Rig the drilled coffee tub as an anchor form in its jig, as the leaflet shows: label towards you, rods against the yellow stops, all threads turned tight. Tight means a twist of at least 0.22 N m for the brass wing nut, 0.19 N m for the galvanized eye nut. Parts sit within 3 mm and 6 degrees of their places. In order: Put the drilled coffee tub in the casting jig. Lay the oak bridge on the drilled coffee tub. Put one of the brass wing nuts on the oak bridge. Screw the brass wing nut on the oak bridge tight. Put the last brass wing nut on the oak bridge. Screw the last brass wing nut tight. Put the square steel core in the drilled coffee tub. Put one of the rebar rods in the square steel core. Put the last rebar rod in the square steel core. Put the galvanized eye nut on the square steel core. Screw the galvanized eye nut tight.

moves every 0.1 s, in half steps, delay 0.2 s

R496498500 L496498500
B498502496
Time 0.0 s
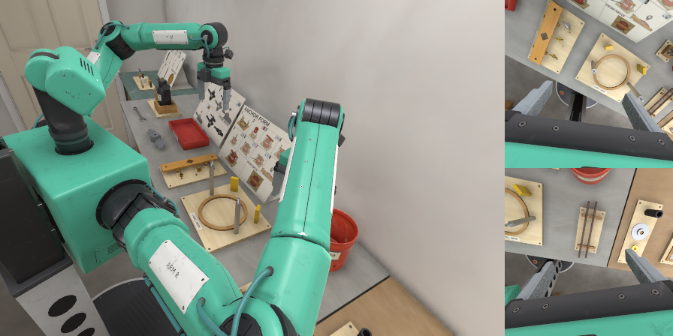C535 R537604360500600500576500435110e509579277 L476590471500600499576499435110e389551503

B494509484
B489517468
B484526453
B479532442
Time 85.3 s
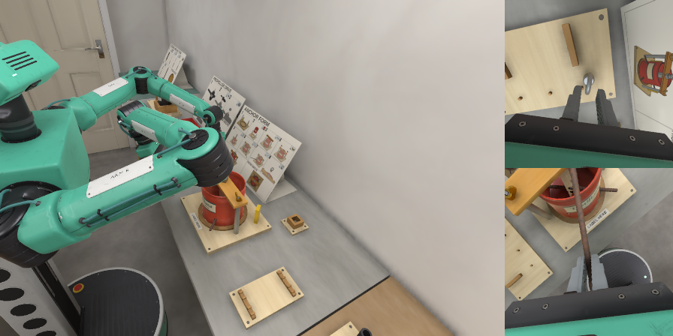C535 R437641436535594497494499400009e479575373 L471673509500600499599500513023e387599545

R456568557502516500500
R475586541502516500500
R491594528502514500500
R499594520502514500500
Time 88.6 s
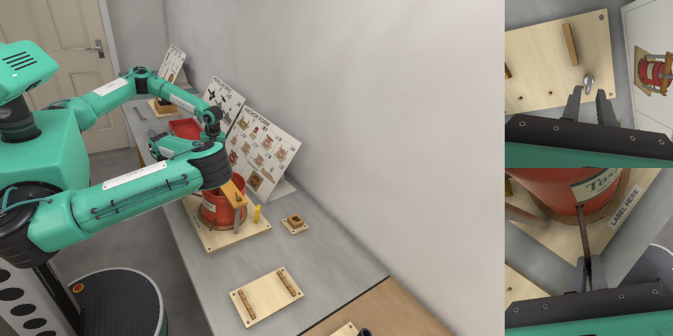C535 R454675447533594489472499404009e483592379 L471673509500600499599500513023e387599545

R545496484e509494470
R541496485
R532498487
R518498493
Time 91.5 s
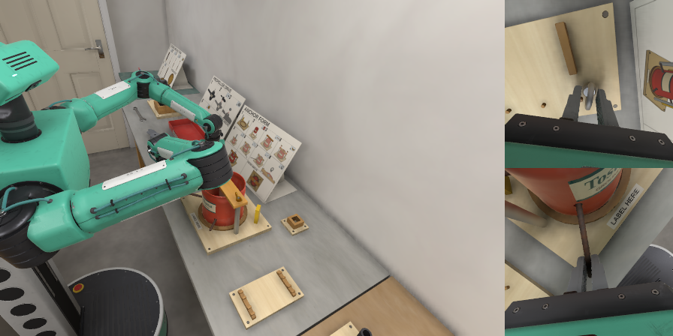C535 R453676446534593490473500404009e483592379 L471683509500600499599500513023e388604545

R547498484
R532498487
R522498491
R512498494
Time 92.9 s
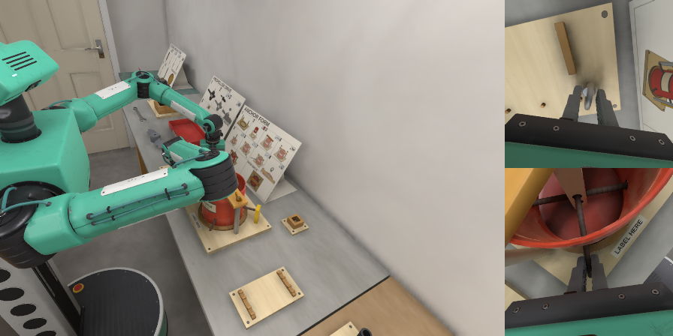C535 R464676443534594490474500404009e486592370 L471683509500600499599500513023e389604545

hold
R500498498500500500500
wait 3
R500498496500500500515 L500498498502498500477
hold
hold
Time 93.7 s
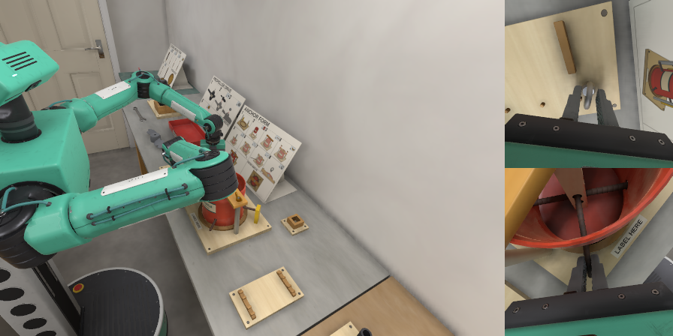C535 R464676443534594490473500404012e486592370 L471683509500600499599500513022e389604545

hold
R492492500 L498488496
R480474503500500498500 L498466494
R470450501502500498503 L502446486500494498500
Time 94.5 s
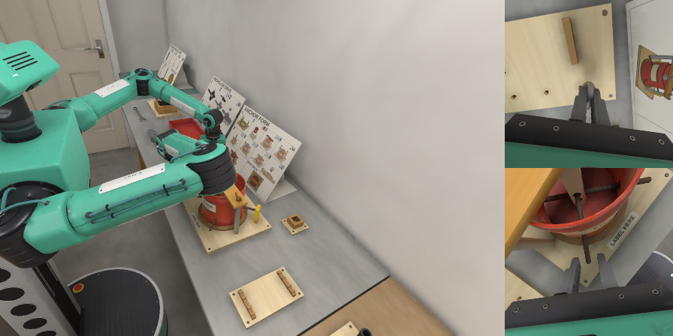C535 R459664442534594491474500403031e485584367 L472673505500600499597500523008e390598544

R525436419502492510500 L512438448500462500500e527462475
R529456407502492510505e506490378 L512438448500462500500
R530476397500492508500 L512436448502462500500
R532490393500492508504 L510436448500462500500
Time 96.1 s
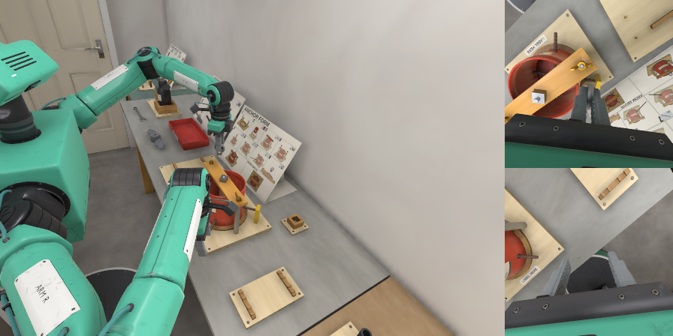C535 R483651362512599500496500400059e461602269 L483630459500600500523500597008e411571516

R503500484 L519500415498464498500e540486431
L517504423498464500500
L512508442500466500500
L505510464500472498500
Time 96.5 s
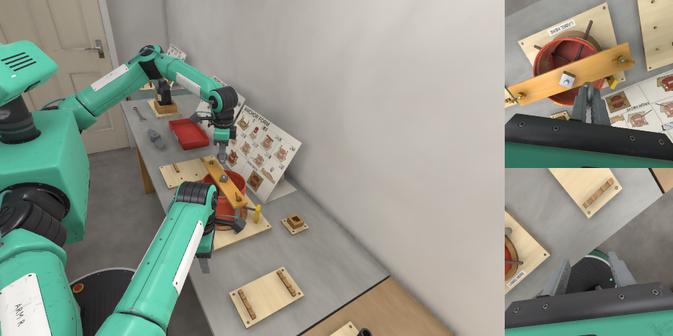C535 R486652355510599500498500400059e457604265 L487630443501600500500500600008e417568505

L501508484498478498500
L498504496498486498500
L496502500500494500500
hold
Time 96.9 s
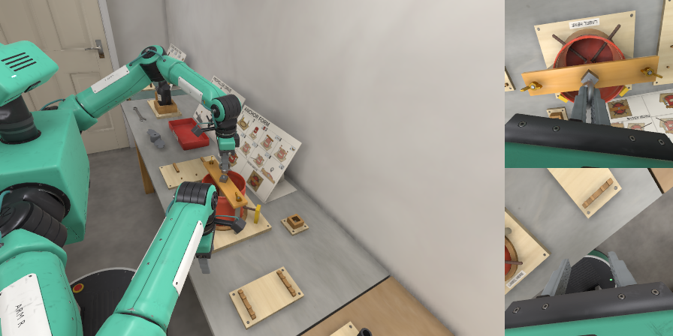C535 R486652355511599500497500400059e457604265 L489632434501600500478501598008e421567498

hold
L498498502
hold
hold
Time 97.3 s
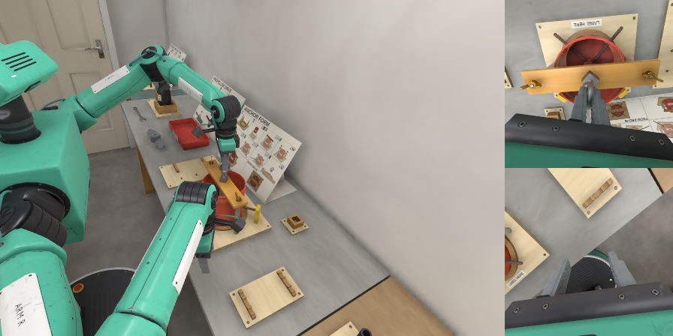C535 R486652355511599500497500400059e457604265 L489633434500600500477500597008e421567498

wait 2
R498498504 L494498502
R496498504 L494498504
R496498504
L496496504
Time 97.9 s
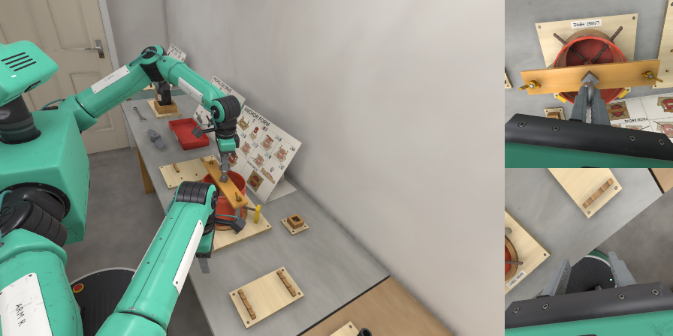C535 R486652356511599500497500400059e458604266 L489633435500600500477500597008e421567498

hold
hold
L496504502
L496510502
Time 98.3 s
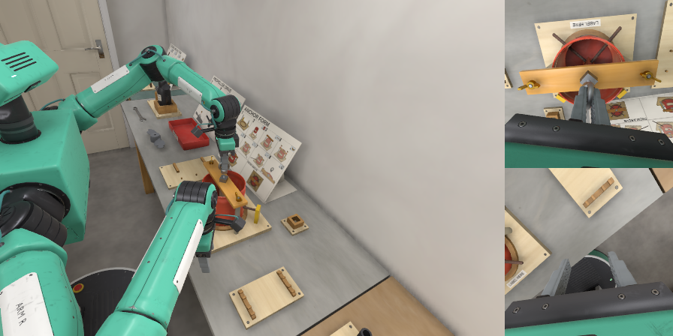C535 R485652356511599500497500400059e458604266 L489633435500600500477500597008e421567498

L496512502
L498512502
L498512502
L496510502
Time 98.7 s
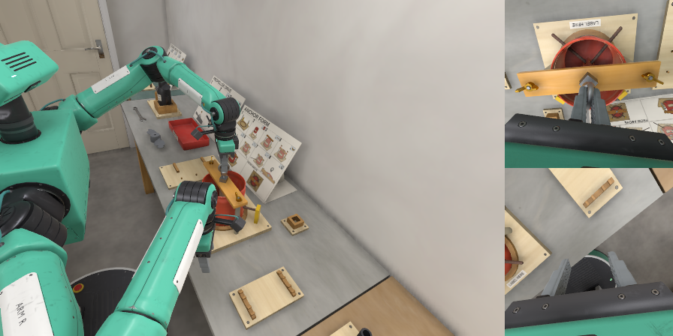C535 R485652356511599500497500400059e458604266 L488635435500600500477500597008e421567499

L496504502
hold
hold
L498498500498500500510
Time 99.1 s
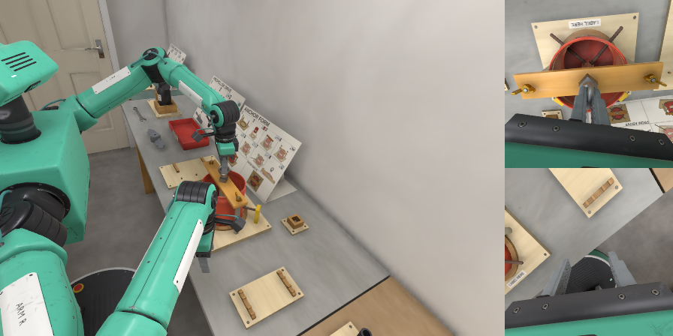C535 R485652356511599500497500400059e458604266 L488637435500600500477500597008e421568499

L496498500498508500504
L496498500500546500500
L496498500500588500500
L498498500500610500500
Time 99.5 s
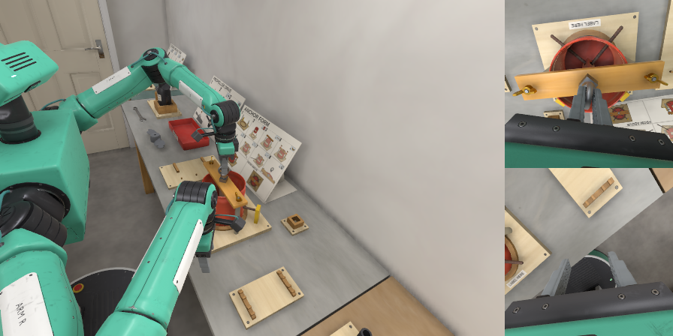C535 R485652356511599500497500400059e458604266 L488637435500600499490501600012e422570500

L498500502500614500500e512530508
L498500502500614500500
L496500500500614500500
L496500500500616500500
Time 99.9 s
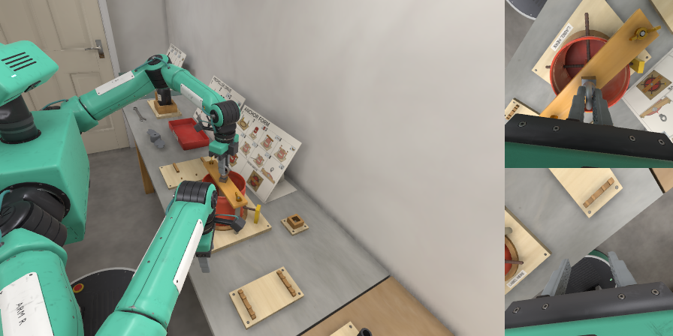C535 R485652356511599500497500400059e458604266 L488637435500600499556500583012e423575502

L496498500500616500500
L496498500500616500500e508526504
L496498500500600500500
L496500500500522500500
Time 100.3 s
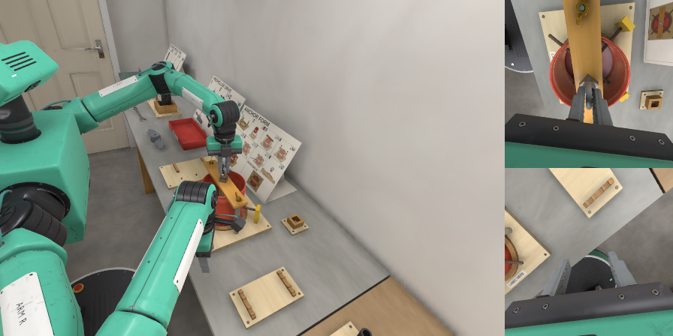C535 R485652356510599500497500400059e458604266 L489637435500600499600500502012e425582504

L496500500500438500538
L498498502500394500500e496476490
L498496502500384500500
L498498502498386500500
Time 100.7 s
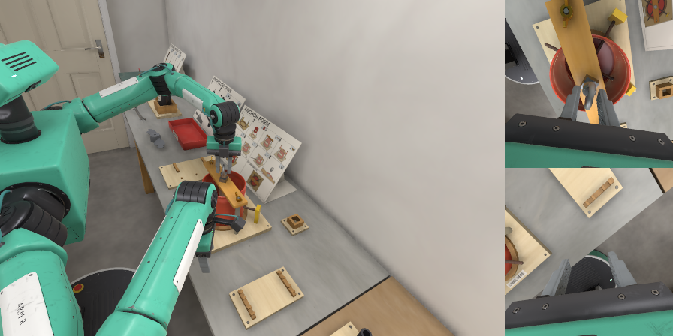C535 R485652356511599500497500400059e458604266 L488637435500600500597500525048e425580503

L498498502498384498500
L496498502500384500500e492470486
Re502494504 L496496502500386500500
L498496500500386500500
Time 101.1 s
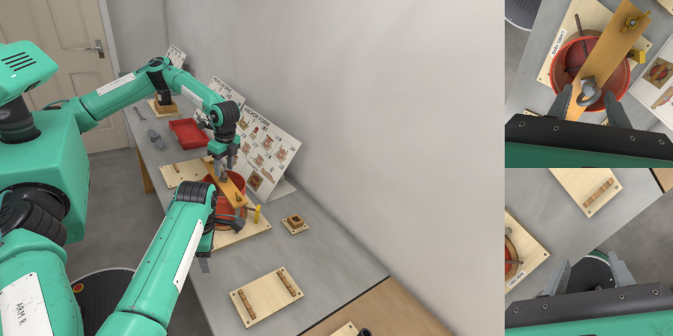C535 R485652356510599500497500400059e458604266 L489637435500600499556501583050e424577503

L498498502500384500500
L498498502500384500500
L498498502500400500460
L498498502500478498500
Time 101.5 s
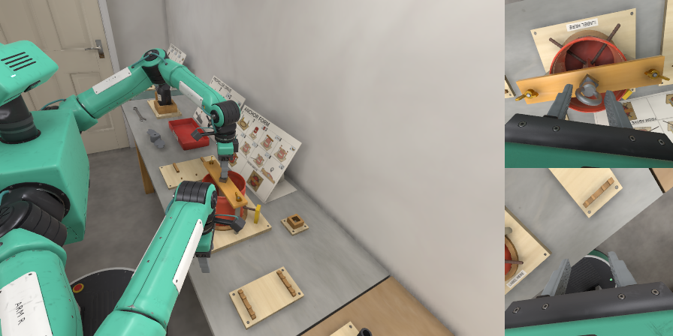C535 R485652356511599500497500400059e458603266 L488637435500600499466501594050e421568499

L496498500500562500500
L496500500500606500500e512530510
L496500502500616500500
L496500500500616500500
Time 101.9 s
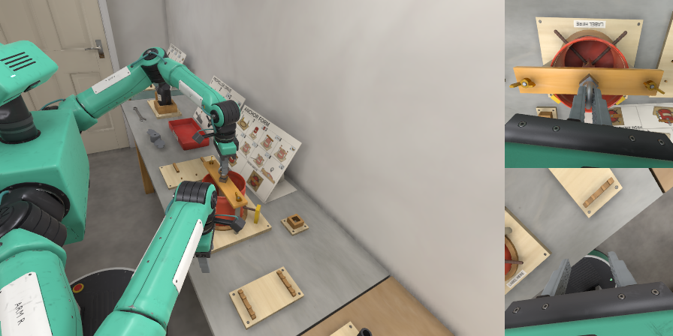C535 R485652356511599500497500400059e458603266 L489637435500600499487501599011e422570500

L496500500500616500500
L498500500500616500500
L496500500500616500500e510528506
L496500500500614500500
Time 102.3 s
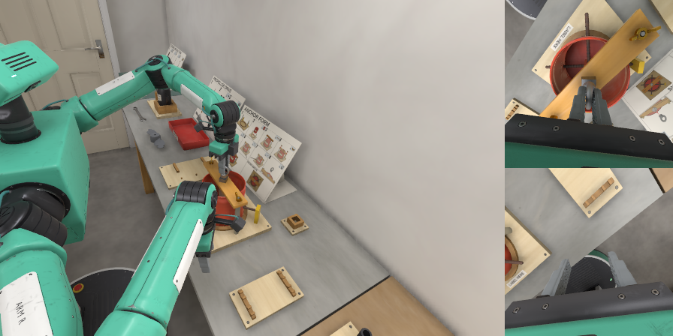C535 R485652356511599500497500400059e458603266 L488637435500600499557500582011e423575502

L496498500500614500500
L496498500498616500500
L496498500498600500500
L496500500500522500500e504504496
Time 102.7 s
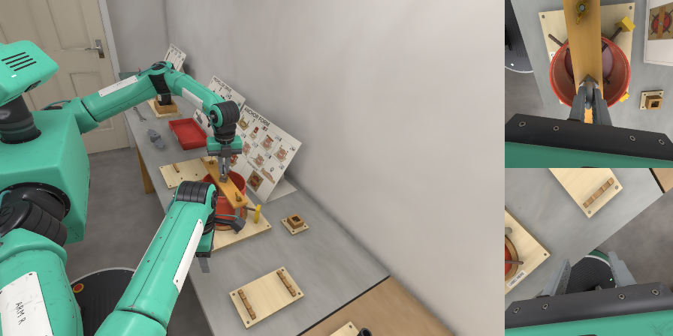C535 R485652356511599500497500400059e458603266 L489637435500600499599500513011e425581504

L496498502500438500539
L498498502500394500500
L498498502500384500500
L498498502500384500500e494472488
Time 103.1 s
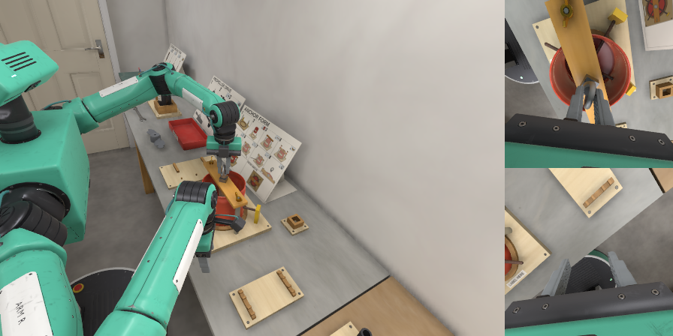C535 R485652356511599500497500400059e458603266 L488637435500600499597500524038e425581504

L498498502500384500500
L496496502500386500500
L496498500500384500500
L498498502500386498500e493468484
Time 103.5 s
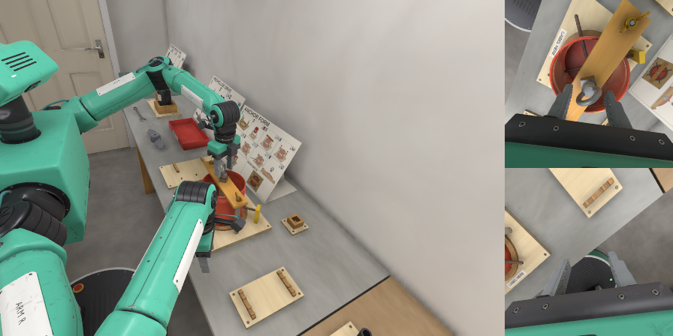C535 R485652356511599500497500400059e458603266 L488637435500600499555501583050e424576502

L498498502500386498500
L496496502500384500500
L496498502500400500461
L498498502500478500500
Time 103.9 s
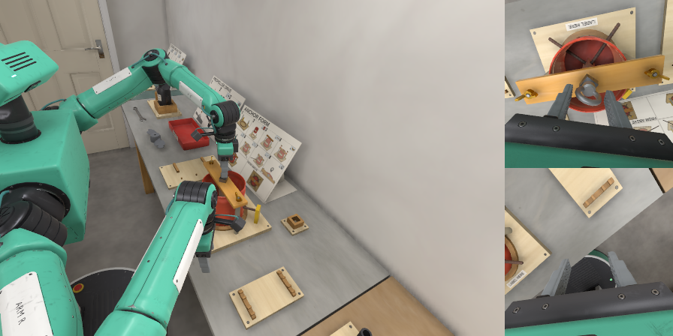C535 R485652356511599500497500400059e458603266 L488637435500600499465501594050e421568499

L498500500500562500500
L498500502500606500500
L498500502500616500500e512532512
L498498500500616500500
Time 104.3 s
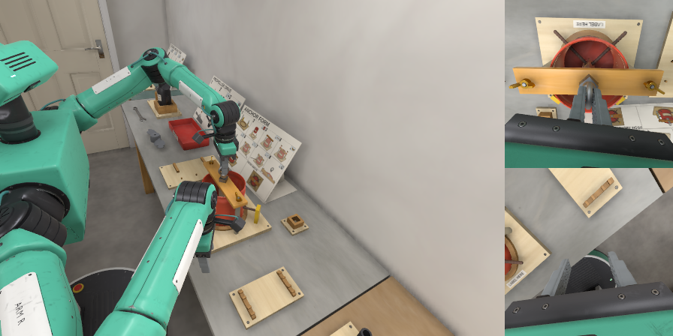C535 R485652356511599500497500400059e458603266 L488637435500600499487501599011e422571500

L496498500500614500500
L496500500498614500500
L496500500500616500500
L496500500500616500500e508526504
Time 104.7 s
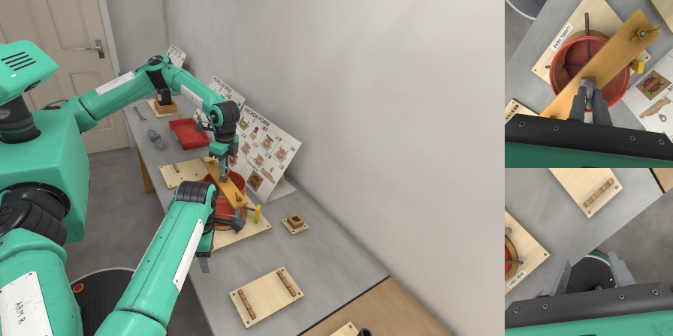C535 R485652356511599500497500400059e458603266 L489637435500600499565500576011e424577503

L496500500500616500500
L496498500500616500500
L496498500500608500500
L496498500500568500500
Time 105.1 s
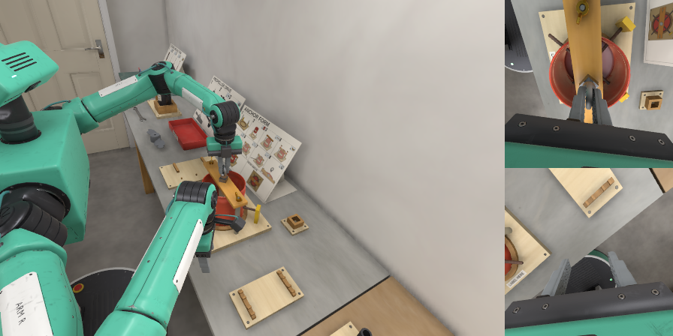C535 R485652356511599500497500400059e458603266 L489637435500600499600500502011e425582504

hold
L496498500500504500500
hold
L496498502500492500500
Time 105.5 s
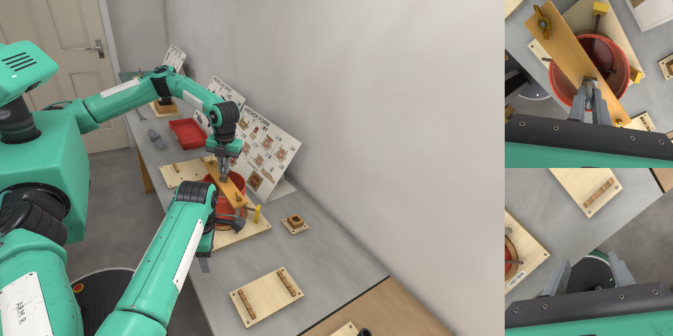C535 R485652356511599500497500400059e458603266 L489637435501600499596499472011e426584505

L496498502500454500500
L498498502500412500539e496480492
L498498502498390500500
L498498502498384500500
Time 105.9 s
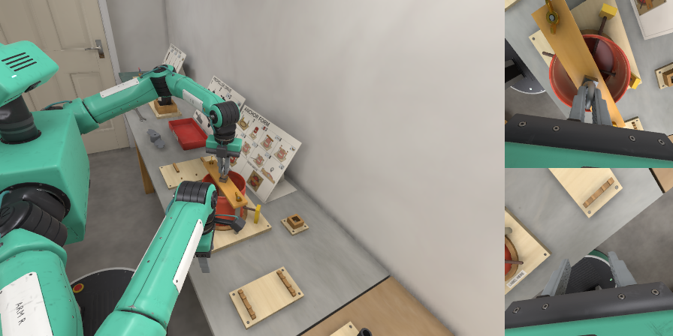C535 R485652356511599500497500400059e458603266 L488637435500600500600500494011e426584504

L496498502500384500500
L496498502500384500500e494470488
L496498500500386500500
L498496500500384498500
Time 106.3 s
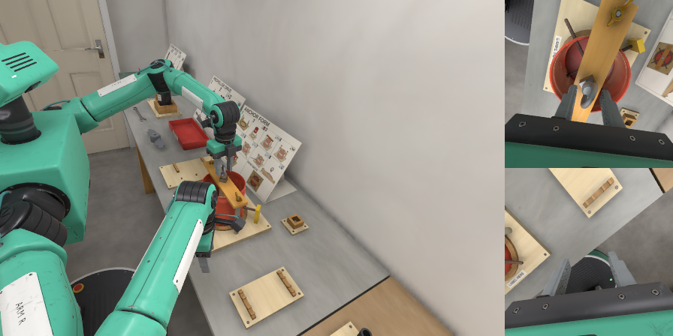C535 R485652356511599500497500400059e458603266 L488637435500600499572501569047e424579503

L498498502500384500500
L498498502500384500500
L498498502500386500500e493468480
L498496502500400498461
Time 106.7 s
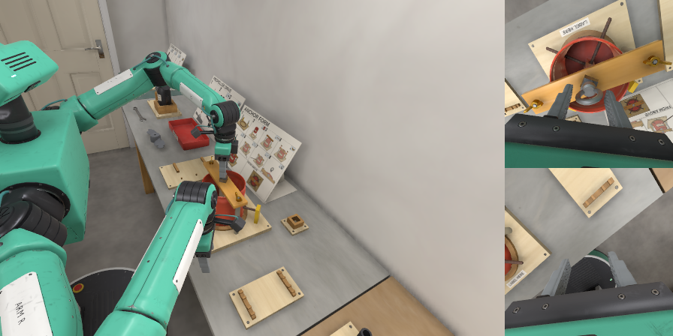C535 R485652356511599500497500400059e458603266 L488637435500600499486501599050e422571500

L496496502500476500500
L496500502500562500500
L498500502500608500500
L496500502500616500500
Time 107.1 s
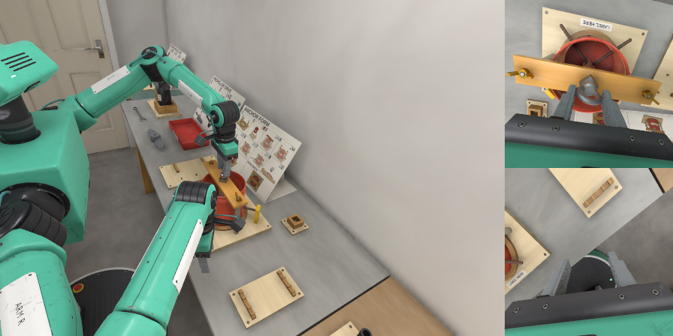C535 R485652356511599500497500400059e458603266 L488637435500600499458501591039e421567498

L496500500500616500500
L496500500500614500500e512532508
L496500502500616500500
L496500502500614500500
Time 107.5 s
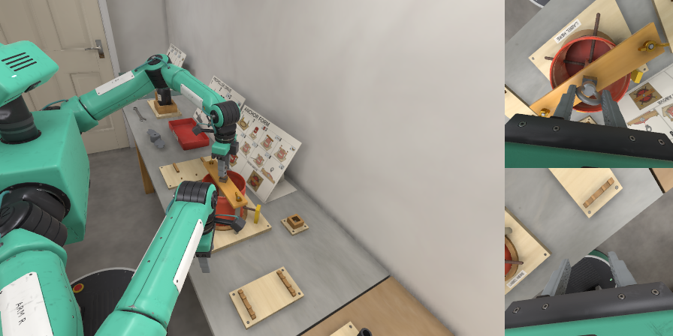C535 R485652356511599500497500400059e458603266 L489637435500600499548501588039e424576502

L496500502500614500500
L496500502500616500500e508522502
L496500502500616500500
L496500500500602500500
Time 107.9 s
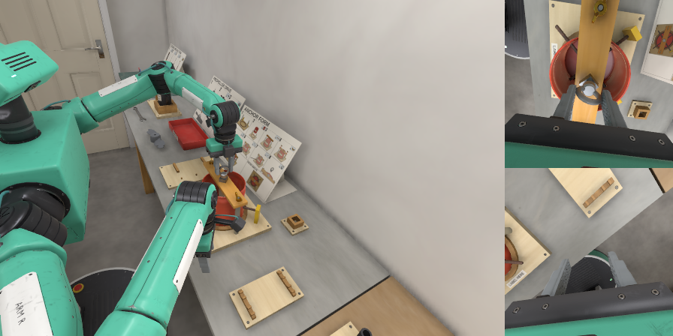C535 R485652356510599500497500400059e458603266 L489637435500600499597500524039e425581504

L496500500500524500500
L496500502500438500511
L498500502500392500500
L498500502500384500500
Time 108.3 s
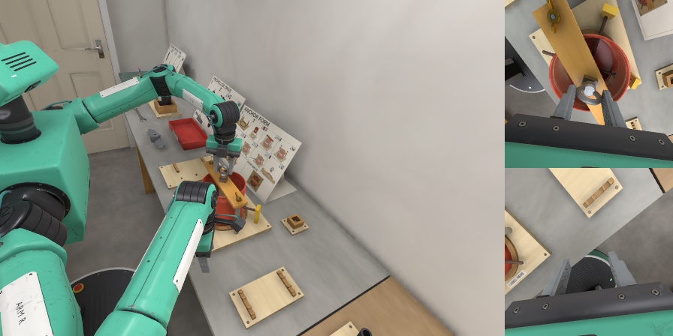C535 R485652356511599500497500400059e458603266 L488637435500600499600500504041e425582504

L498496502500384500500e494472490
L496498502500386500500
L496496500500386498500
L498498500500386498500
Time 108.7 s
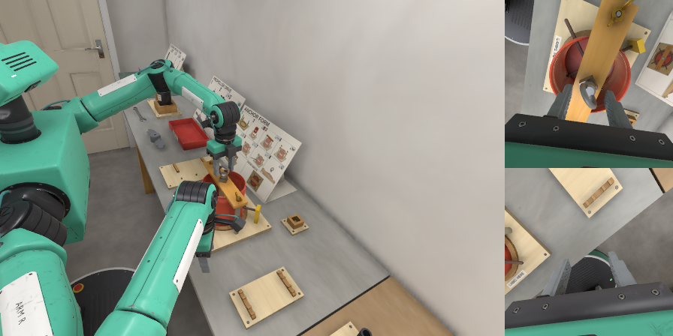C535 R485652356511599500497500400059e458603266 L489637435500600499572501570050e425579503

L498496502500384500500e493470484
L498498502500384500500
L496498502500386500500
L496498502500400500460
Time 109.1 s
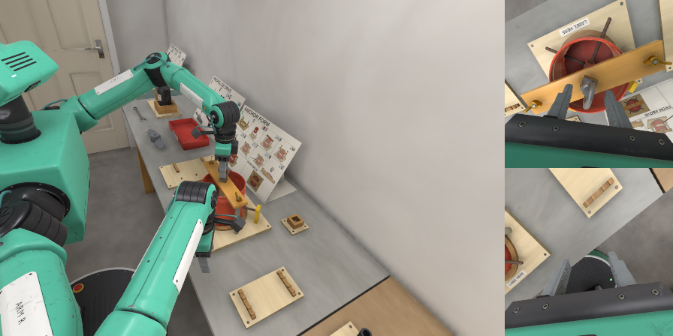C535 R485652356510599500497500400059e458603266 L488637435500600499486501599050e422571500

L498498502500478500500
L498498500500562498500
L498500500500608500500e512532512
L496500502500616500500
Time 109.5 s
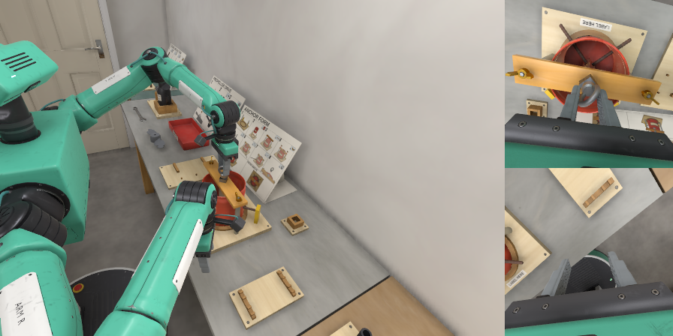C535 R485652356511599500497500400059e458603266 L488637435500600499466501594010e422570500

L496498502500616500500
L498498500500616500500
L498498500500614500500e510528506
L496500500500614500500
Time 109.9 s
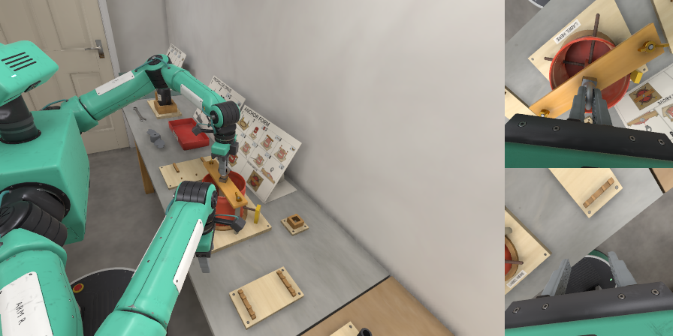C535 R485652356511599500497500400059e458603266 L488637435500600499548500588011e424576502

L496500500500614500500
L496500500500616500500
L496500500500616500500e508524502
L496500500500600500500
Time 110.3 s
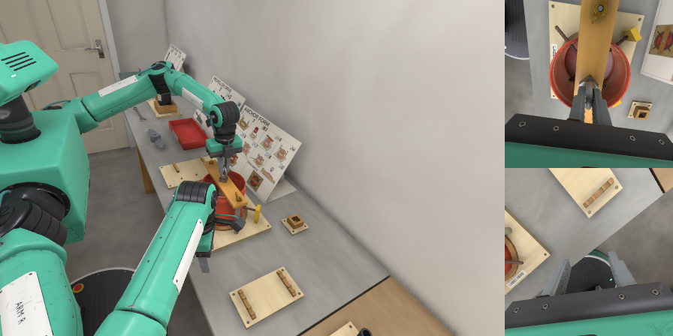C535 R485652356511599500497500400059e458603266 L489637435500600499597500523011e425582504

L496498500500524500500
L496498500498438500539
L496498502500394500500
L498498502500384500500e496476490
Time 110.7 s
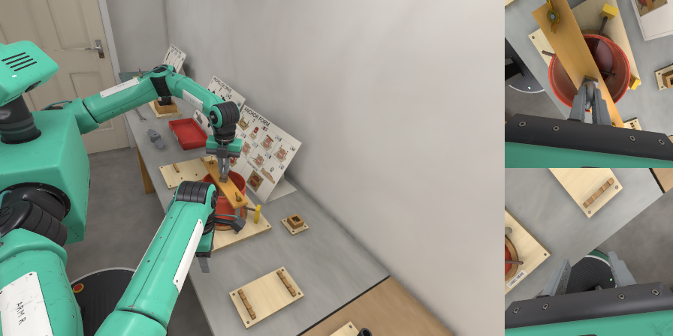C535 R485652356511599500497500400059e458603266 L488637435501600499600499494010e426584504

L498496502500384500500
L498498502498384500500
L498498502500384500500e494472488
L498498502500386500500
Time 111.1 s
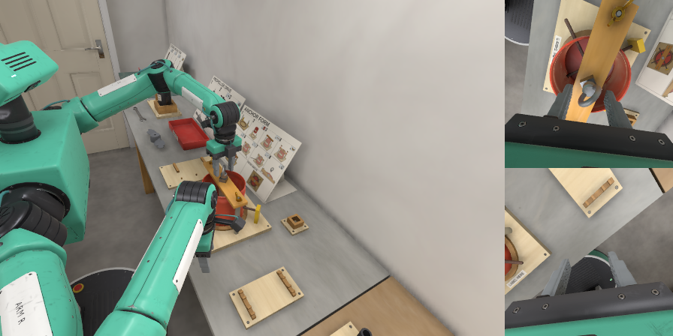C535 R485652356511599500497500400059e458603266 L488637435500600499572500570050e425579503

L496496500500386498500
L496498502500384498500
L498498502500384500500e493470482
L498498502500400500461
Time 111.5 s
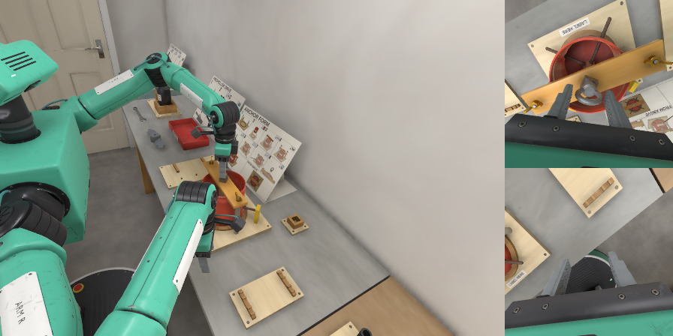C535 R485652356511599500497500400059e458603266 L488637435500600499496501600050e423573501

L498498500500480500500
L496498500500564500500
L496500502500606500500
L498500502500614500500
